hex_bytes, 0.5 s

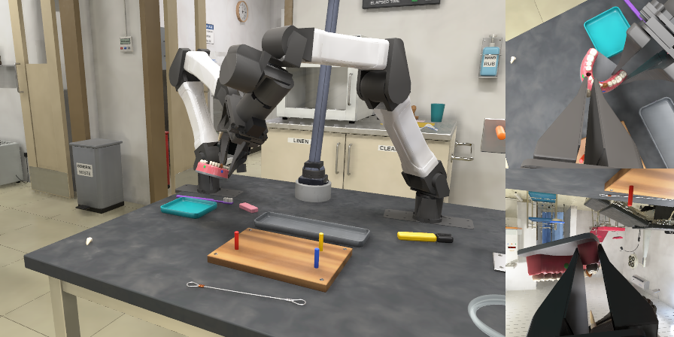R -61 223 910, -23 46 -86, 96 23 -14, 17. L -62 113 856, -53 69 50, 83 30 47, 6. Camera 348, 0 23 97, 100 0 0

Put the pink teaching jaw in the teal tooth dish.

8177FE7E38118007E8E6E8087C68EB81A80C830F72
